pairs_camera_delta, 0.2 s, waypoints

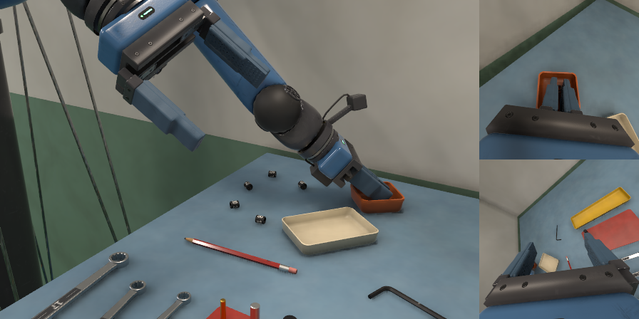R -15 -56 479, 74 67 -2, -59 64 -48, 94. L 232 54 810, 78 60 20, -5 37 -93, 11. Camera 371, 0 -93 -37

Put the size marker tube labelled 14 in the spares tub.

R: position x=+0 y=+0 z=+0 | L: position x=+0 y=+0 z=+0 grip=+15
